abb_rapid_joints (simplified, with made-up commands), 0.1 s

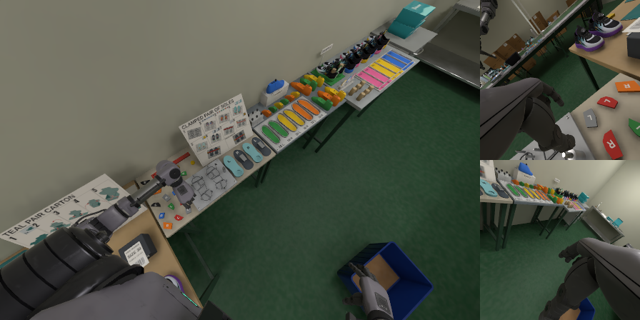R joints -51 59 134 2 -44 57, 296 -373 259, 0 0 -100, 100 0 0, 96, tips 15 -12 123, 26 105 124, 5 106 125, -16 106 122, -40 102 103. L joints -20 36 104 70 -92 -108, 220 362 111, 1 0 -100, 40 92 0, 38, tips 15 -9 125, 24 -81 125, 5 -43 75, -11 -40 66, -27 -37 60. Torso joints 665. Base. Head 32 64. Camera 213 33 957, 37 23 -90, 53 -85 0
T_ROB_R: MoveAbsJ [-51.3,58.7,133.5,2.2,-44.4,57.2], v10, fine, tool0;
T_ROB_R: g_MoveTo 96.0;
T_ROB_R: Set_thumb [15.0,-12.0,123.1];
T_ROB_R: Set_index [25.9,105.4,124.4];
T_ROB_R: Set_middle [5.0,106.3,125.3];
T_ROB_R: Set_ring [-16.1,106.2,121.7];
T_ROB_R: Set_little [-39.7,102.0,103.2];
T_ROB_L: MoveAbsJ [-20.1,36.1,103.5,69.5,-91.7,-108.1], v10, fine, tool0;
T_ROB_L: g_MoveTo 37.9;
T_ROB_L: Set_thumb [15.1,-9.2,124.7];
T_ROB_L: Set_index [23.6,-80.8,125.5];
T_ROB_L: Set_middle [5.0,-43.4,74.5];
T_ROB_L: Set_ring [-11.3,-40.0,66.4];
T_ROB_L: Set_little [-27.0,-37.4,59.9];
Set_torso [664.7];
Set_base [0.0,0.0,0.0];
Set_head [31.9,63.9];

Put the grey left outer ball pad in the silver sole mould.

T_ROB_R: MoveAbsJ [-51.1,58.5,133.5,2.3,-44.5,56.8], v10, fine, tool0;
T_ROB_L: MoveAbsJ [-20.7,30.9,99.0,62.2,-94.8,-119.4], v300, fine, tool0;
T_ROB_L: g_MoveTo 36.3;
T_ROB_L: Set_thumb [15.2,-11.0,124.7];
T_ROB_L: Set_index [23.5,-82.2,125.5];
T_ROB_L: Set_middle [5.0,-43.7,74.9];
T_ROB_L: Set_ring [-11.3,-39.9,66.8];
T_ROB_L: Set_little [-27.0,-37.6,60.3];
